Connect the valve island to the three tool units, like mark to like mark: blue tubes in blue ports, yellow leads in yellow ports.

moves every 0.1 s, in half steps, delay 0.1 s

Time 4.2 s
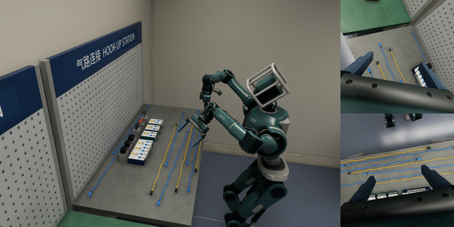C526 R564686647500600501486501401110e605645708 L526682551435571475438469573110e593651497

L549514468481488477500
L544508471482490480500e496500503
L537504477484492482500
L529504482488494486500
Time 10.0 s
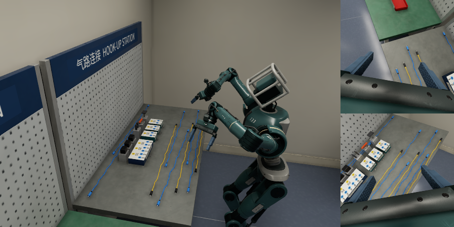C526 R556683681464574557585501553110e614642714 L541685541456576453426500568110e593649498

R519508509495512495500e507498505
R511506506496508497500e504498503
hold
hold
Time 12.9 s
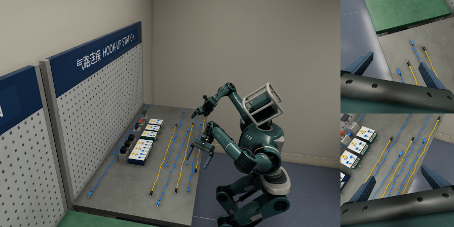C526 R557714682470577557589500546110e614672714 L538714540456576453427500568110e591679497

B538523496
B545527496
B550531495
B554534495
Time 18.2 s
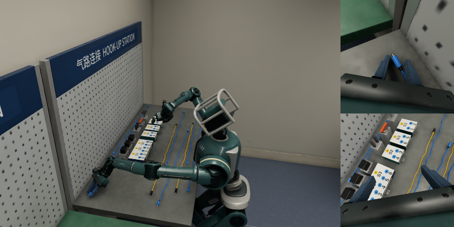C526 R488714655473577558591500542110e545672685 L390769537444570456438500578031e482713522

hold
hold
hold
hold
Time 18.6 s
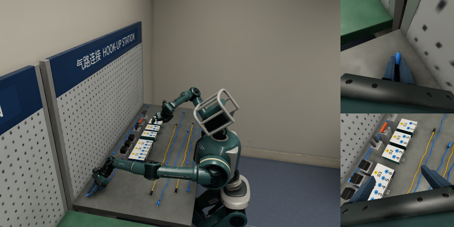C526 R488714655473577558591500542110e545672685 L390769537444570456438500578012e482713522

hold
L507480477
L514454453
L520430436500498500500e508438424
L527426429500496500500
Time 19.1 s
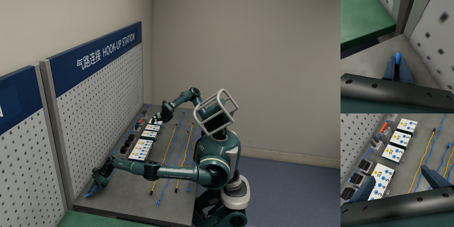C526 R487714655473577558591500542110e545672685 L392764532444570456438500578012e483709515

L535430420500492500500
L539438414498490500500
L544444413498488502500
L548446411498488502500
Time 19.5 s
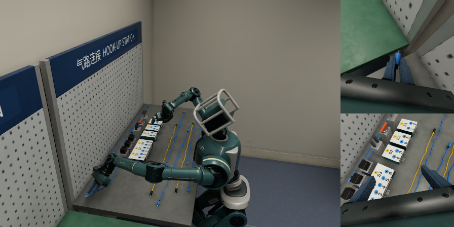C526 R488714655473577558591500542110e545672685 L400748513446570452433500575012e489695493

L548446409496486503500e542466429
L544444411493486505500e542468439
L542440413491486507500
L540438412489486507500
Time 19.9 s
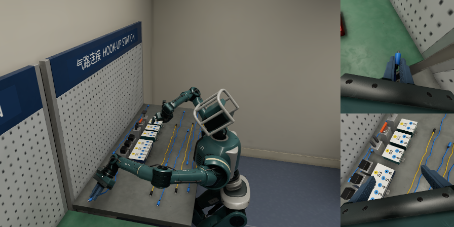C526 R488714655473577558591500542110e545672685 L409738497449567446427500569012e496690481

L538434412489486507500e539500445
L537432414487486508500
L537428416487486508500
L536424422485486510500
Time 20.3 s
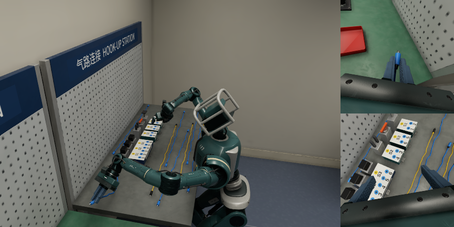C526 R488714655473577558591500542110e545671685 L418722475451557434420501560012e507688467

L538418428485488510500
L537414434485488510500
L538408440485488508500
L539404447483488508500e532480486
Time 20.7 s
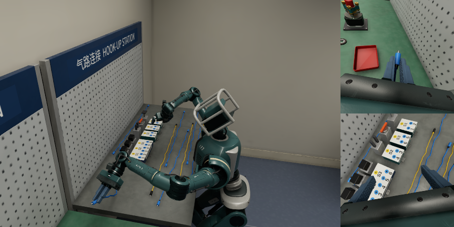C526 R488714655473577558591500542110e545671685 L426706462453548426415501553012e514687462

L540402453483488510500e530478490
L542400457485488510500e527480491
L541400461485490508500e523480495
L541398465483490508500e523478497
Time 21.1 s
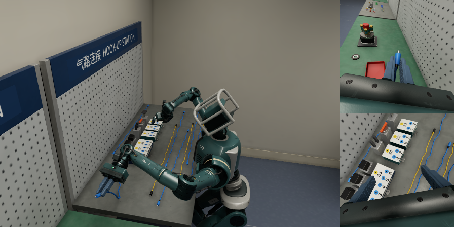C526 R488714655473577558591500542110e545672685 L434685451458536417411501546012e520683459

L540396469483490508500e516484498
L538398473483490508500e508490501
L533414476485492506500
L525434481489494505500
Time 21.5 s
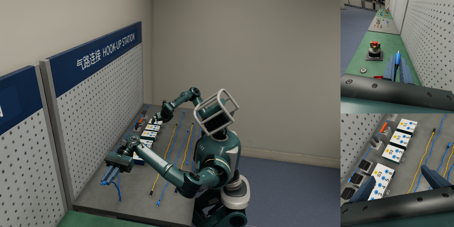C526 R488714655473577558591500542110e545672685 L444661443463521410408501538012e524679459

L513462490494496503500
hold
hold
L500502500
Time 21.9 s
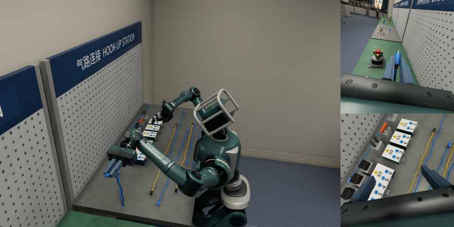C526 R488714655473577558591500542110e545672685 L447654441465517408407500536012e525678459

hold
hold
hold
R479506473500496500460e487480474
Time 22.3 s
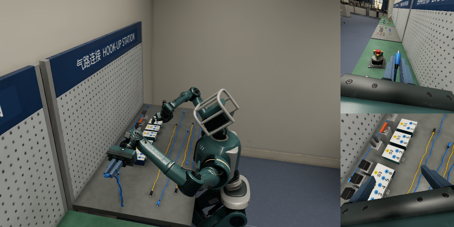C526 R488714655473577558591500542110e545672685 L447654441465517408407500536012e525678459

R459512446502492502460e473458442
R443516424504490503460e457458424
R436518417502488502460e444478422
R435520413502486502460e439496424
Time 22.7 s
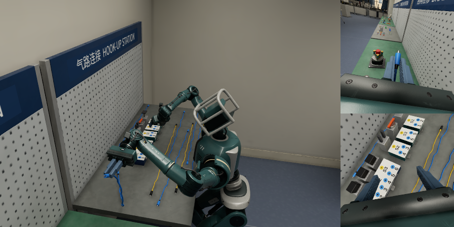C526 R479717643469575558588500547081e536664670 L447654441465517408407500536012e525678459

R433520411502486502460e439506424
R433520411502486502468e442512422
R433520411502486502500e448516421
R433520411502486502500e452522419
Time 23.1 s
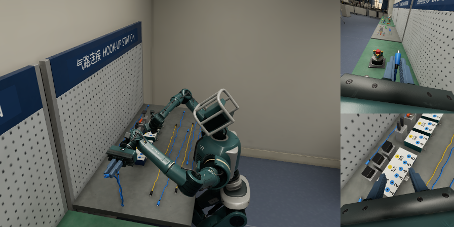C526 R464721624463574556583500555045e523667653 L447654441465517408407500536012e525678459

R433520411502486502500e456526418
R433520411502486502500e462530416
R435524411502484502500e467536415
R436534415502484502500e466550421
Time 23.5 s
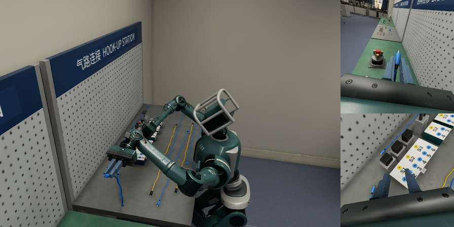C526 R450726604457574552577500563036e515673634 L447654441465517408407500536012e525678459

R438546419501484504500e467560425
R445562428501486504500e473564430 L500500500
R450574435502486502500e480566435
R459586446502486502500
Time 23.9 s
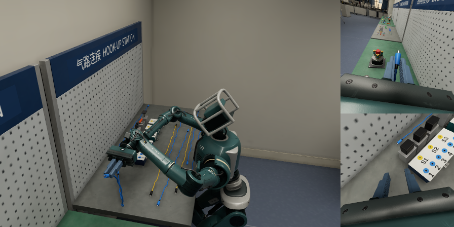C526 R439735589451572549571500570036e510683622 L447654441465517408407500536012e525678459

R465592457502486502500e483578461
R474584468502488502500e485576474
R481566477502492502500e492560481
R489534489
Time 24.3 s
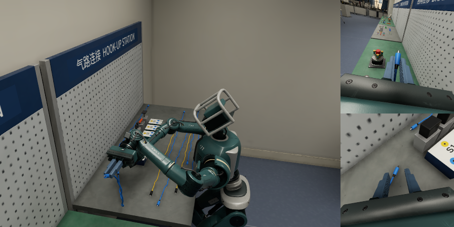C526 R431755579446571545564500577036e506702611 L447655441465517408407500536012e525678459

R496512497500498500500
hold
hold
hold
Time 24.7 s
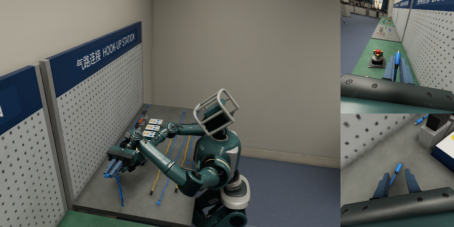C526 R430758578445571544563500578036e506703610 L447654441465517408407500536012e525678459

hold
R488514513
R477532523e492536511
R472544527
R475544523
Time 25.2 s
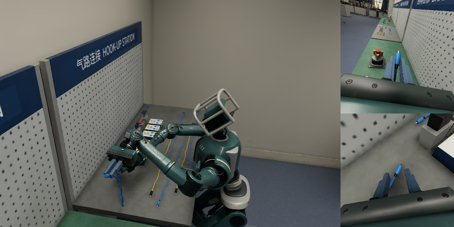C526 R428761580445571544563500578036e505706612 L447654441465517408407500536012e525678459

R482536516
R491528507
R496516503
hold
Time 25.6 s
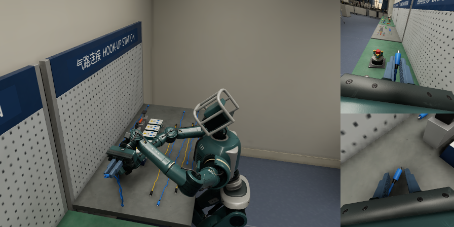C526 R424769584445571545563500578036e505713611 L447654441465517408407500536012e525678459

R500500500
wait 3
R500502500
R500506500
hold
